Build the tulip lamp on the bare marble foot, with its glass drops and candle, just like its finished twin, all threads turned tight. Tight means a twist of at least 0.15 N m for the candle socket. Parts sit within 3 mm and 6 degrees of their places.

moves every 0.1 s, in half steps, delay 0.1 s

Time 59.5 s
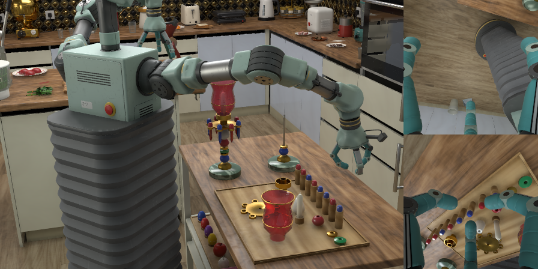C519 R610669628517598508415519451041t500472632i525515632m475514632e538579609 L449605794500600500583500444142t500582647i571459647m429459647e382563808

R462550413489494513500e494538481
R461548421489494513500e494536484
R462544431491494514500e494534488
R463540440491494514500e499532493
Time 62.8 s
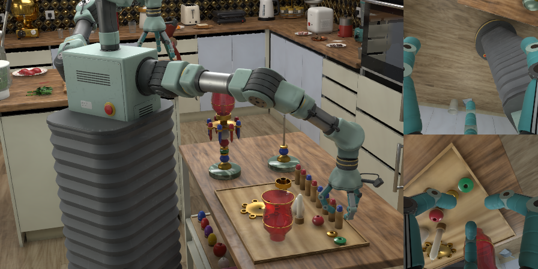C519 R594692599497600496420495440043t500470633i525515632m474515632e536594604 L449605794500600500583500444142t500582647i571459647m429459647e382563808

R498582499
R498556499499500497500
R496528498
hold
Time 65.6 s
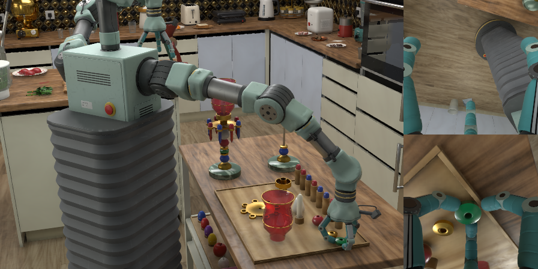C519 R594715598498600495420495440032t500476632i521512632m480513631e545608616 L449605794500600500583500444142t500582647i571459647m429459647e382563808

R496496505
R496488505
R496478505
R497456505i488494493
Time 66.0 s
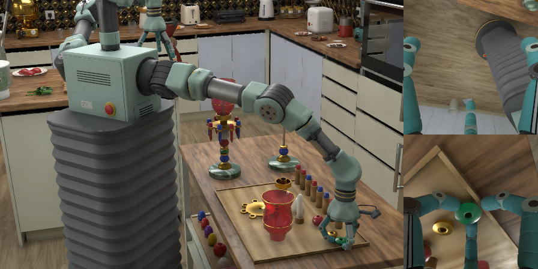C519 R594714598497600495420495440032t500476632i521512633m481513631e545608616 L449605794500600500583500444142t500582647i571459647m429459647e382563808

R496436509
R493416519500498500500t500506497i497498499m505493497
R489408537500494500500
R488408565500492500500
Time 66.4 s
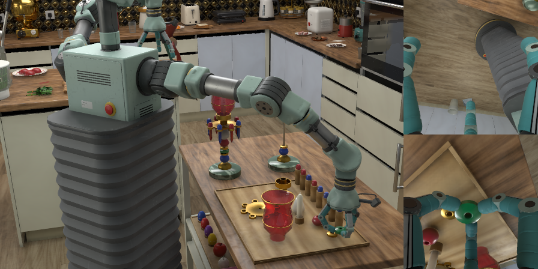C519 R593702601497600496421495439029t500476632i517510631m480513632e540599608 L449605794500600500583500444142t500582647i571459647m429459647e382563808

R486412589500492500500e472460466
R485422608500492500500t500507497i496497498m507492496
R484430619500490500500i497497499m506492496
R482438625500490500500t500508496i496496498m507491495
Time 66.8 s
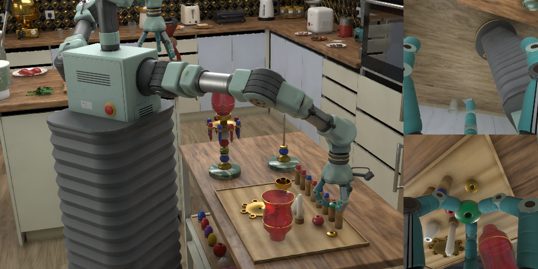C519 R592690615498600495423495436029t500476632i517510631m480512632e536593603 L449605794500600500583500444142t500582647i571459647m429459647e382563808

R481444626500490500500t500507496i498497498m505492496
R480448628500490500500i498497498
R479452630502490501500
R479454630502490501500i498497499
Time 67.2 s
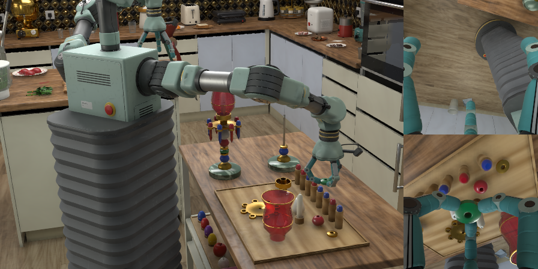C519 R589681637498600495427495432029t500476632i517510631m480512632e536591604 L449605794500600500583500444142t500582647i571459647m429459647e382563808

R479456630502492501500
R479456630500492500500
R479456630500492500500
R478456632500490500500
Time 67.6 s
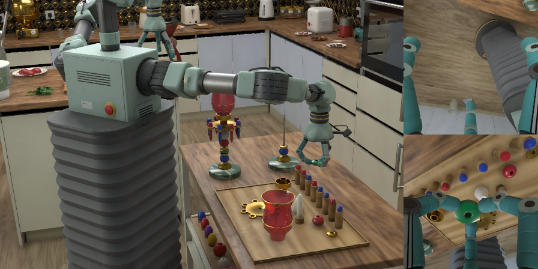C519 R586673662498600495431495428029t500476632i517510631m480512632e543596612 L449605794500600500583500444142t500582647i571459647m429459647e382563808

R479456630500490500500
R479456630500490500500
R479458630500490500500e545546595
R480458633500490500500e542538605
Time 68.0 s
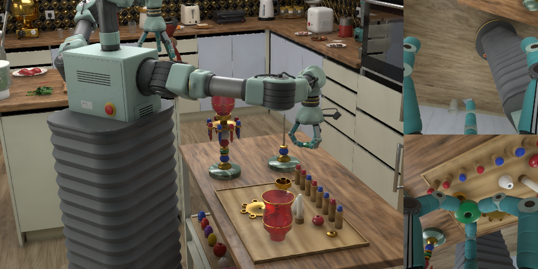C519 R583667681498600495435495424029t500476632i517510631m480512632e548602621 L449605794500600500583500444142t500582647i571459647m429459647e382563808

R480458633500492500500e539528612
R478456632500492500500e535518619
R479458630500492500500
R479458630500490500500
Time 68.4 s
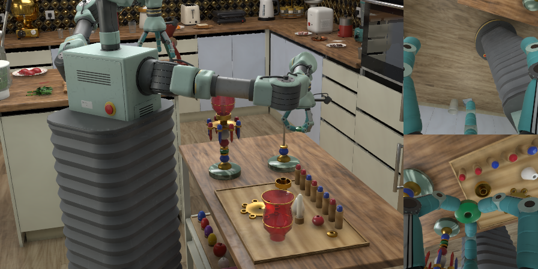C519 R580660704498600495439495421029t500476632i517510631m480512632e555607639 L449605794500600500583500444142t500582647i571459647m429459647e382562808

R479458630500490500500
R478458632501490498500t500508496i499497499
R478458632501490498500e502476632
R479462630501490498500e495470633
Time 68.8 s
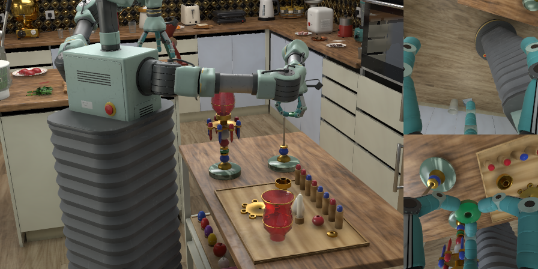C519 R577654726499600495444495418029t500476632i517510631m480512632e558607660 L449605794500600500583500444142t500582647i571459647m429459647e382563808

R481466622501492498500
R482480600501492498500
R486492575
R491510542
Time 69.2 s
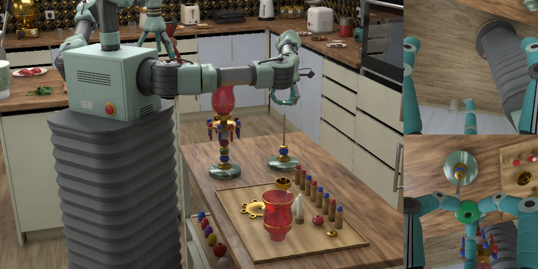C519 R575649746499600494448495415029t500476632i517510631m480512632e557602680 L449605794500600500583500444142t500582647i571459647m429459647e382563808

R496522518
R496522503
hold
hold
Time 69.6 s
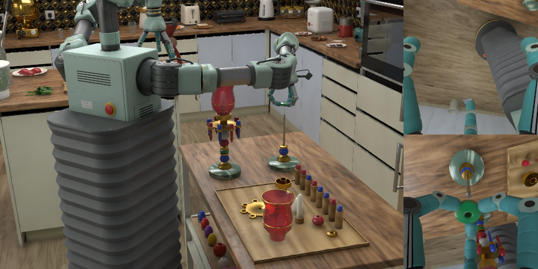C519 R574653750500600495448495415029t500476632i517510631m480512632e556603686 L449605794500600500583500444142t500582647i571459647m429459647e382562808

hold
hold
hold
Ri500497500
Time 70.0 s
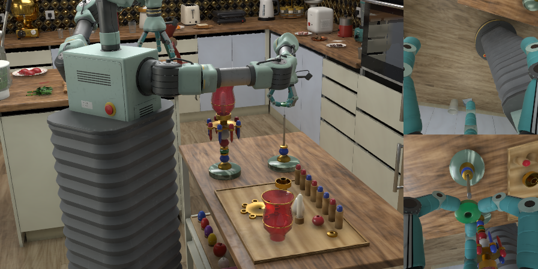C519 R574653750500600495448495414029t500476632i517510631m480512632e556604686 L449605794500600500583500444142t500582647i571459647m429459647e382563808

R495498496
hold
hold
hold
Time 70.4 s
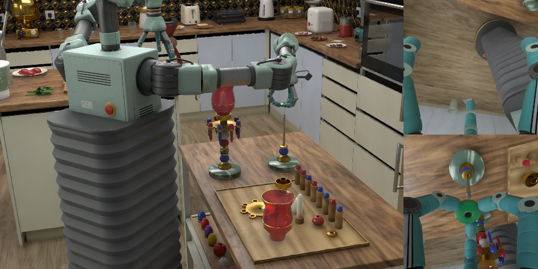C519 R574653750500600495448495415029t500476632i518509632m480512632e556604685 L449605794500600500583500444142t500582647i571459647m429459647e382563808

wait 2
Re500478509
Re498464508
Re499456506 Le504502502
R496496498e498454508
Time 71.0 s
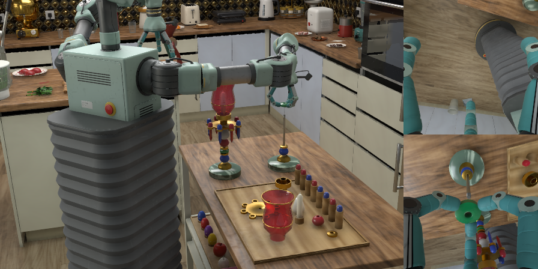C519 R574653750500600495449495414029t500476632i519509632m480512632e556602685 L449605794500600500583500444142t500582647i571459647m429459647e382562808

Re497450505
Re496452509
Re495456511
Re493456514
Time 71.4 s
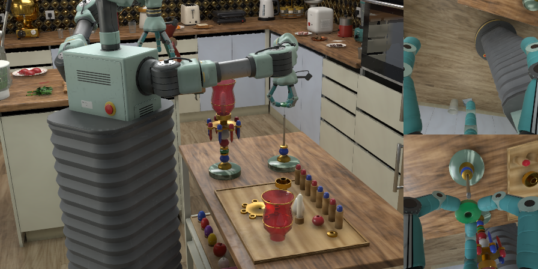C519 R574653750500600495448495414029t500476632i519509632m480512632e556594684 L449605794500600500583500444142t500582647i571459647m429459647e382563808

Re492458516
Re490458515
Re489456519
Ri498499499m506492496
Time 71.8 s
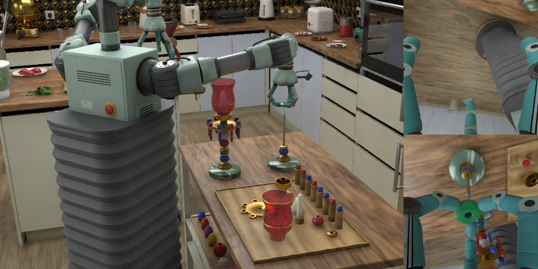C519 R574653750500600495448495414029t500476632i519509632m480512632e555586685 L449605794500600500583500444142t500582647i571459647m429459647e382563808

hold
hold
hold
R496512498497498496500t500506497m505493497
R495528496495500491500t500504497i500499499m504495497
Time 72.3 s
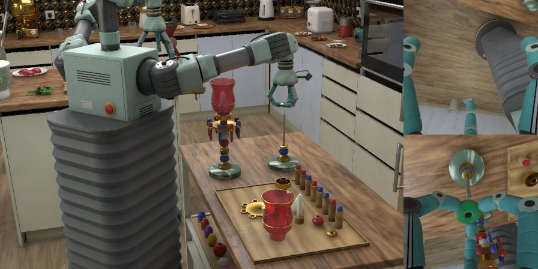C519 R574653750500600495448495415029t500476632i518509632m480512632e554582686 L449605794500600500583500444142t500582647i571459647m429459647e382563808

R495538496494500490500t500504498m503496498
R495536496494500490500t500503499i501500500
R497532496m502496498
R497528496t500503499i501501501m502497499
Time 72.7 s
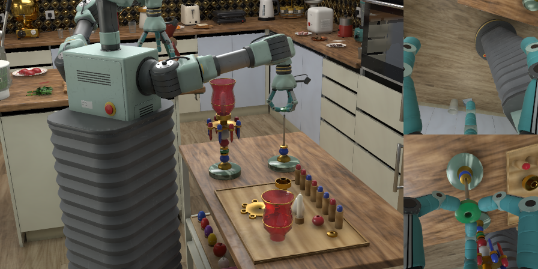C519 R574659750504600492448495415030t500476633i519509632m479512633e554584687 L449605794500600500583500444142t500582647i571459647m429459647e382563808

R497530496503500499500i500501500
R496532498505500503500i498500499
R496534498516500508500
R496532498526500515500
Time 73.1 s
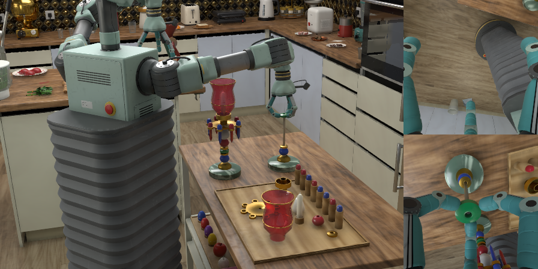C519 R574664750505600492448496414031t500476633i519510632m479513633e555587687 L449605794500600500583500444142t500582647i571459647m429459647e382563808

R496532498535500519500i500501500
R496532500541500522500
R495534502542500523500
R495534502544500524500
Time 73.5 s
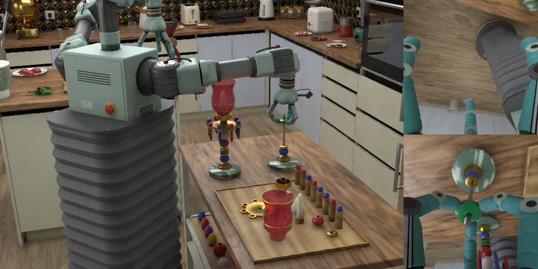C519 R574670750495599509448505414031t500476633i519511632m479513633e557594678 L449605794500600500583500444142t500582647i571459647m429459647e382563808

R495534502542500523500
R496532500539500521500t500502499i499498500
R496536500530500517500
R496544500522502510500
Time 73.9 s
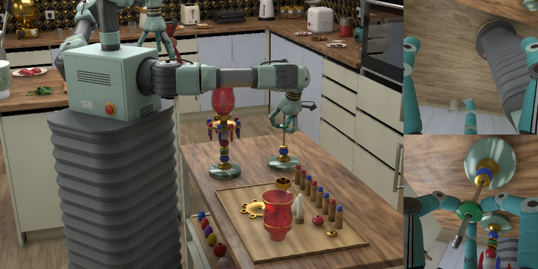C519 R573676751482593533447519417031t500476633i520512632m480512633e558604668 L449605794500600500583500444142t500582647i571459647m429459647e382563808

R498558499
R498570499505500503500
R496564498502500501500
R496548498
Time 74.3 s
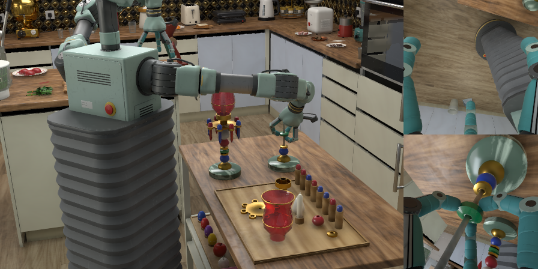C519 R573686751478588541445524420030t500476632i519510632m480512633e558611666 L449605794500600500583500444142t500582647i571459647m429459647e382563808

R494530499i498500499m503498498
R496512500
hold
Ri501501500
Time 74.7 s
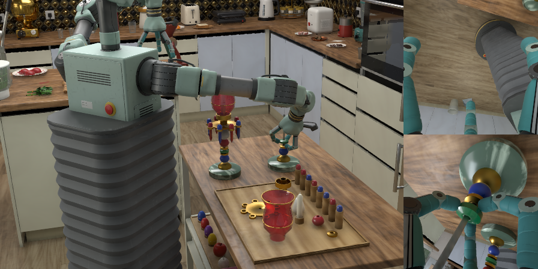C519 R573692751477588542445524420029t500476633i517510631m479511632e557615667 L449605794500600500583500444142t500582647i571459647m429459647e382563808

hold
Ri501500501m502499499
Rt500501499i500499500m501499499
R496500500t500499500i499500500m499500500
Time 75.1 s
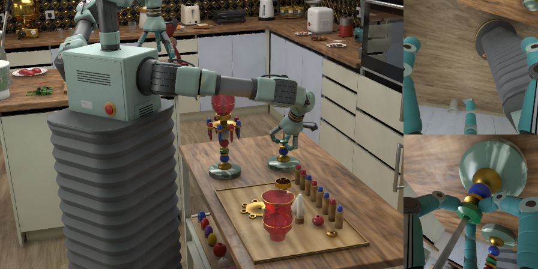C519 R573692751477588542445525420030t500476633i518510631m479511632e557615667 L449605794500600500583500444142t500582647i571459647m429459647e382563808

R497500496t500498500i501501500m499501500
R501496494t500497500i503502500m498502500
R505490485t500496500i504503500m497502500
R511482477t500495500i507504501m496503500
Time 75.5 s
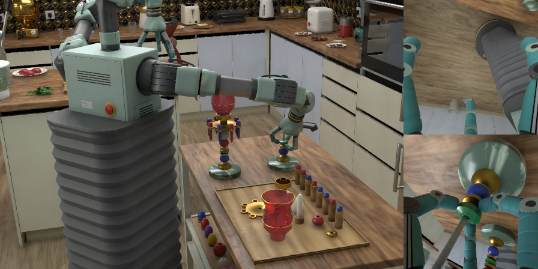C519 R573693751478588542445524420033t500473633i519510631m477512633e557615667 L449605794500600500583500444142t500582647i571459647m429459647e382563808

R519466460t500497500
R527450444i504503501
R533438423496504500500
R536436402491508500500
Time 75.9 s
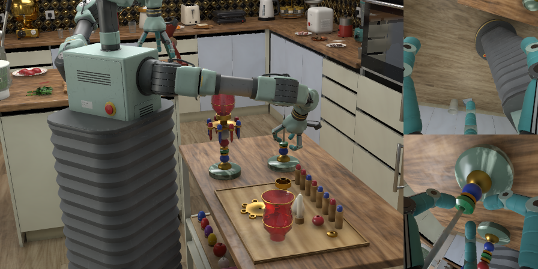C519 R576689746478588542445524420044t500469633i525514632m474515633e558612662 L449605794500600500583500444142t500582647i571459647m429459647e382563808

R534446385487514500500
R531460373484516501500e493464423
R523476365482518500500
R521488361482518500500
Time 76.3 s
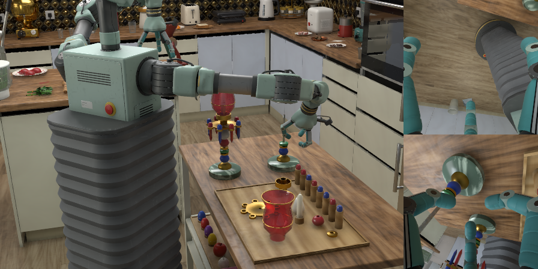C519 R583680728481591538440519422045t500469633i525515632m473515633e557606648 L449605794500600500583500444142t500582647i571459647m429459647e382563808

R514496360482518500500
R513500359483518498500
R510502360483518498500
R508504359483518498500
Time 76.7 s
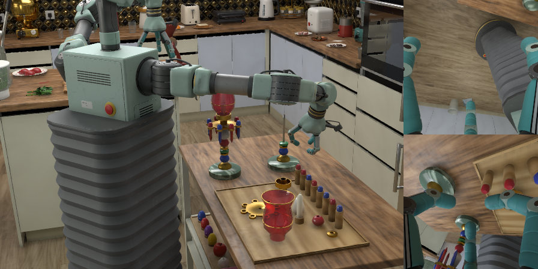C519 R586679704484594530432512428045t500469633i525515632m473515633e553603633 L449605794500600500583500444142t500582647i571459647m429459647e382563808

R506506359485518499500
R506508359485518499500
R506508359484518497500
R504508360484518497500
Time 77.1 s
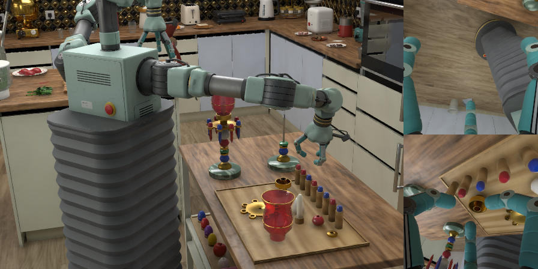C519 R588681680488597523425506435045t500469633i525515632m473515633e547602619 L449605794500600500583500444142t500582647i571459647m429459647e382563808

R502510359484520497500
R501510360485520495500e459496447
R501510360485520495500e459498451
R501512360485518495500e460498454
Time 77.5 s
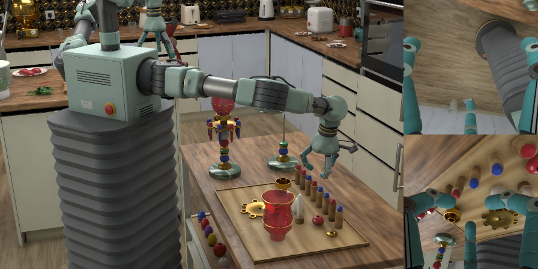C519 R590683655492598515418502443045t500469633i525515632m473515633e540601608 L449605794500600500583500444142t500582647i571459647m429459647e382563808

R501514360487518496500e464498460
R499516360487520496500e466496466
R498524366487520494500e473500473
R497532374486518493500e475504479
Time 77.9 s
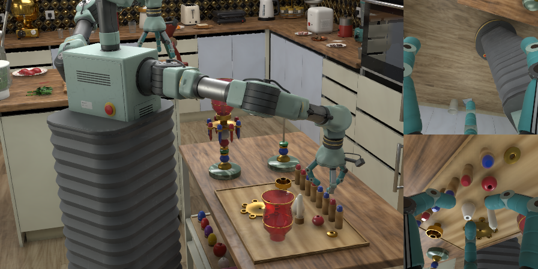C519 R590686632496600508412500453045t500469633i525515632m473515633e533600600 L449605794500600500583500444142t500582647i571459647m429459647e382563808

R497544401487516494500
R497554432491512496500
R497572465495508497500
R497590488
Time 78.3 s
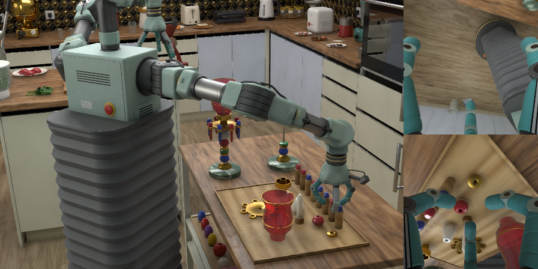C519 R590693613499600501408500462045t500469633i525515632m473515633e530601597 L449605794500600500583500444142t500582647i571459647m429459647e382563808

R499588497
R498570499e544512548
R498540499
hold
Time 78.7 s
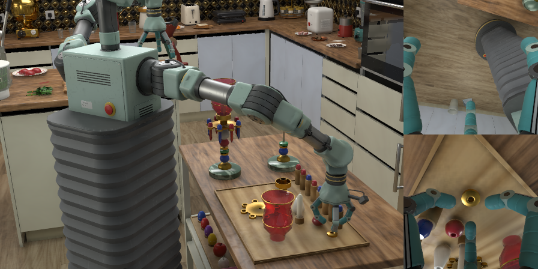C519 R590708612499600500407500463045t500469633i525515632m473515633e536605603 L449605794500600500583500444142t500582647i571459647m429459647e382563808

hold
R496496500
hold
Ri499499501m502499500
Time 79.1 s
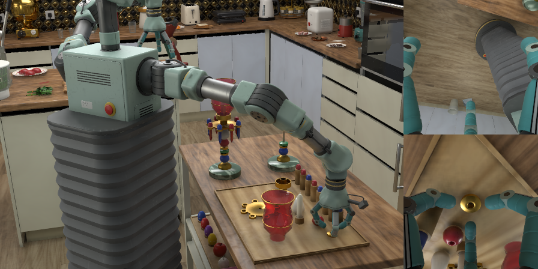C519 R590710611500600500407500463045t500469633i525515632m473515633e537605605 L449605794500600500583500444142t500582647i571459647m429459647e382563808

R497500501t500503500i497498501m504498500
R497504501i497498500m504498500
R497510501t500504500
R497512501t500503499i497498499m503499499e518498522
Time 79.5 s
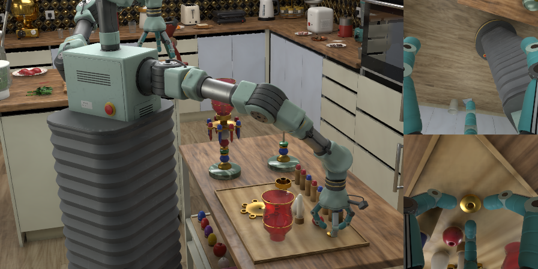C519 R590711611500600500407500463039t500471633i523514633m476513633e538605606 L449605794500600500583500444142t500582647i571459647m429459647e382563808

R497516501t500501500i499499500m501500500
R496518498t500502499i497498499m503498499
R496516498t500501500i501500500m499500500
Rm499500500
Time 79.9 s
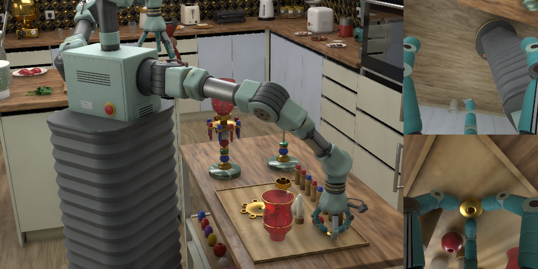C519 R590714611500600500407500463034t500474632i521512632m479513632e540605609 L449605794500600500583500444142t500582647i571459647m429459647e382563808

hold
hold
Rt500500501i502501501m499501501
Rt500501501i500500501m500500501
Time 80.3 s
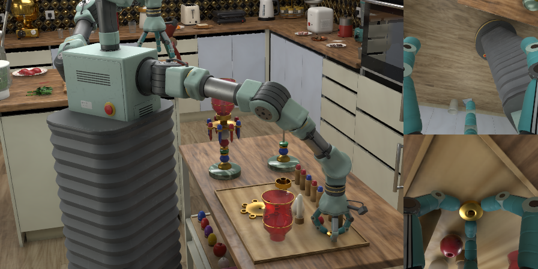C519 R590715611500600500407500463033t500475632i521512632m479512632e541605611 L449605794500600500583500444142t500582647i571459647m429459647e382563808

Rt500509501i493496501m508495501
Rt500501500i498499500m502499500
Rt500504498i494496497m506496497
Rt500505495i491495493m509495493
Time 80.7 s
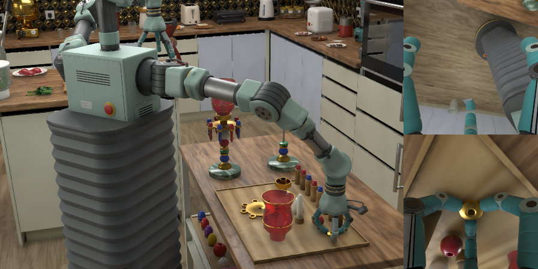C519 R590715611500600500407500463028t500479633i519511633m481511633e541605610 L449605794500600500583500444142t500582647i571459647m429459647e382563808

Rt500506496i491495494
Rt500507497i491495495m509495495
Rt500506498i491495496
hold
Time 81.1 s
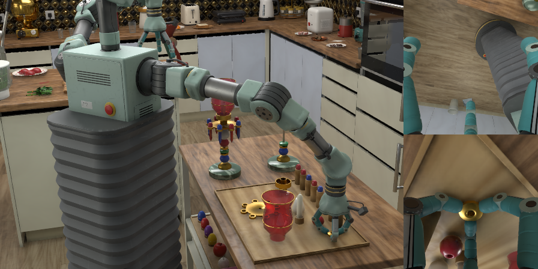C519 R590715611500600500407500463025t500479631i518511630m482510630e541605611 L449605794500600500583500444142t500582647i571459647m429459647e382563808

hold
R496488500
R496476500
R496454500e483482472
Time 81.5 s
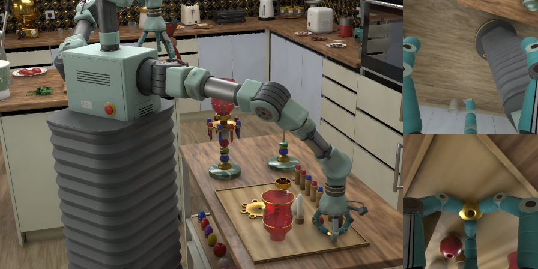C519 R590715611500600500407500463025t500479631i518510631m482510631e541605609 L449605794500600500583500444142t500582647i571459647m429459647e382563808

R496430500
R495400502
R497380501
R497382501
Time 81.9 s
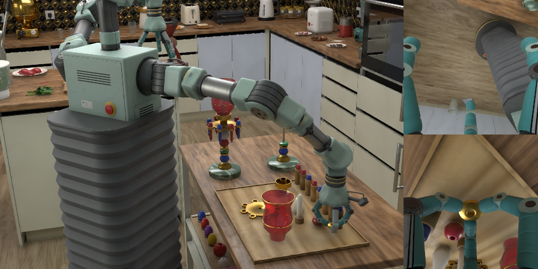C519 R590706611500600500407500463025t500479631i518510631m482510631e536601604 L449605794500600500583500444142t500582647i571459647m429459647e382563808

R497400505500498500500
R495426529500496500500
R492446558500492500500
R489458592500488500500e507494508
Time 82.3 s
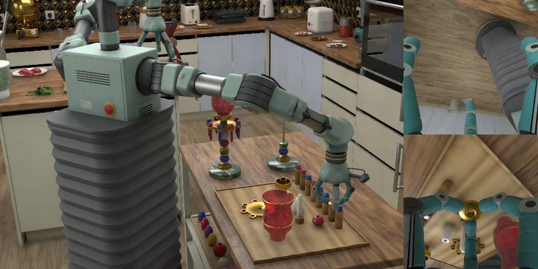C519 R590688613500600500407500462025t500479631i518510631m482510631e530595597 L449605794500600500583500444142t500582647i571459647m429459647e382563808

R484462616500484500500e518500518
R480462633500482500500e523506522
R478462636500482500500
R480462637500482500500
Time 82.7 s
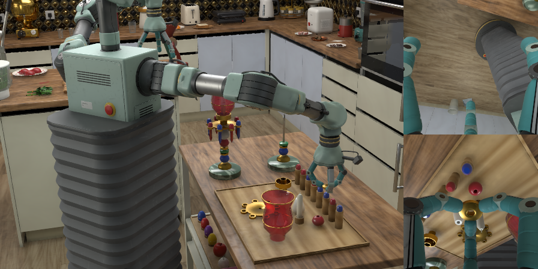C519 R588682630500600500411500455025t500479631i518510631m482510631e531594599 L449605794500600500583500444142t500582647i571459647m429459647e382563808

R480466637500482500500
R480466637500482500500
R480464637502482501500i491494494m509496496
R480462637502482501500
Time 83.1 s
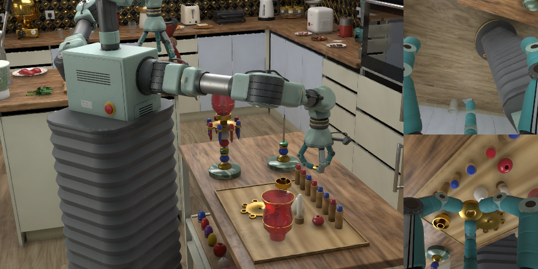C519 R585676654500600500416500446025t500479631i518510631m482510631e538596606 L449605794500600500583500444142t500582647i571459647m429459647e382563808

R480460637502482501500
R480460637500482500500
R479460634500482500500
R479460634500480500500
